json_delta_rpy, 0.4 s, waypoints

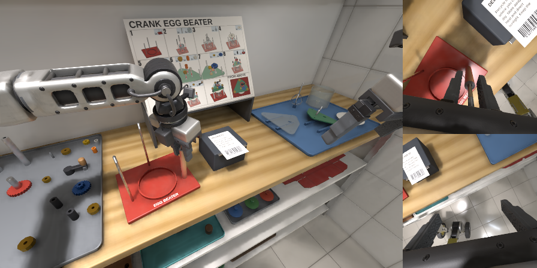R 375 -300 227, 34 6 -94, 17 -99 0, 110. L 455 40 107, 14 -10 -99, -61 -79 0, 28. Base. Camera 127 -2 418, 80 -2 -60, -2 -100 0

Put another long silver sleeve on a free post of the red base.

{"right": {"position": {"x": 0.2, "y": -0.1, "z": 0.0}}, "left": {"position": {"x": 0.0, "y": 0.0, "z": 9.7}, "rotation": {"roll": 0.1, "pitch": 0.0, "yaw": -0.1}}}
